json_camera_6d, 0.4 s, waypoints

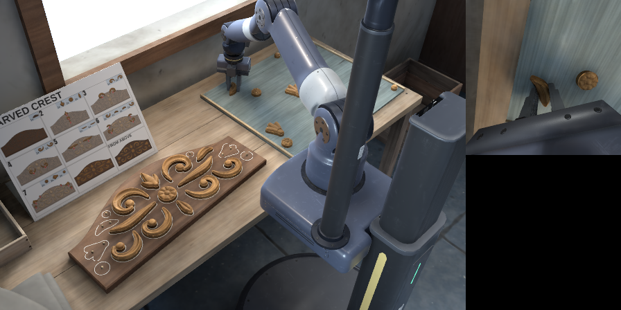R 3 -242 1828, 0 71 71, 98 15 -14, 24. Base. Camera 1136, 0 -71 -70
{"arm": {"position": [0.003, -0.242, 1.828], "rotation": [0.205, -0.691, 0.694, 0.979, 0.146, -0.144], "gripper": 0.024}, "base": [0.000, 0.000, 0.000]}

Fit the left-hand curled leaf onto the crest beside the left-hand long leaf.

{"arm": {"position": [0.003, -0.261, 1.806], "rotation": [0.205, -0.691, 0.693, 0.979, 0.146, -0.143], "gripper": 0.000}, "base": [0.000, 0.000, 0.000]}
